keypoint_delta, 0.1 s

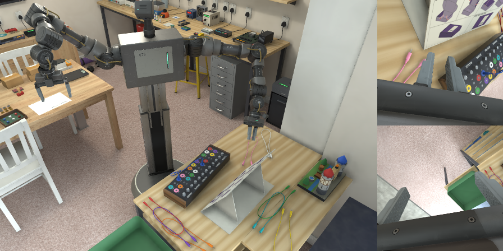R -632 727 1158, 0 100 0, 96 0 28, 110. L 349 1120 1297, -19 73 -66, -92 -37 -14, 20. Base. Camera 2115, -1 62 79, 100 2 0

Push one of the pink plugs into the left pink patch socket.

R500500500 L511541505509503498524494492 B500500500
